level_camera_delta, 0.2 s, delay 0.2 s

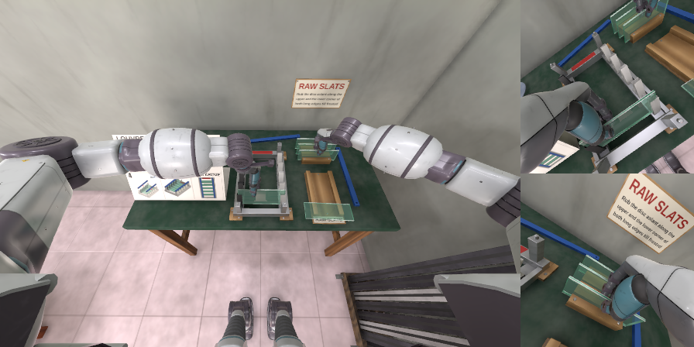R 297 648 604, 0 100 0, 3 0 100, 0, tips 21 47 153, 33 67 154, 9 67 154. L -26 636 364, 2 90 -44, -10 -44 -89, 0, tips 22 -48 153, 34 -69 154, 10 -67 155. Base. Head 0 54. Camera 728, 0 81 58, 100 0 0

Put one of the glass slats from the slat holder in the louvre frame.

R496473498499500500500t502518493i498491497m499492497 L501500500500500500501t499501500m500500500 B500500500
